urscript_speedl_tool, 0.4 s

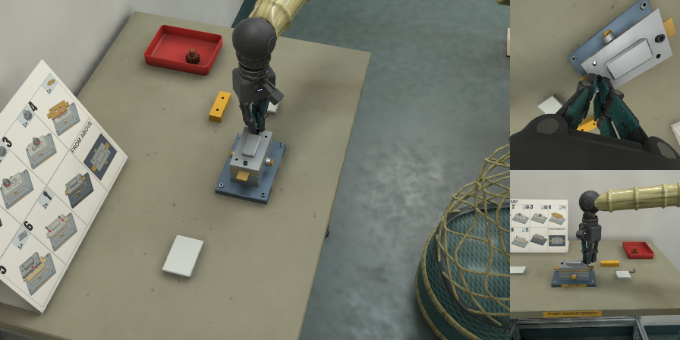R -1 1037 1032, 0 100 0, -92 0 -39, 8. Camera 1132, 0 76 65, 100 0 0

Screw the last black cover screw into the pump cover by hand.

speedl(in_tool([0.015, -0.035, 0.001, 0.00, -0.02, 1.92]), a=5)
rq_move(254)
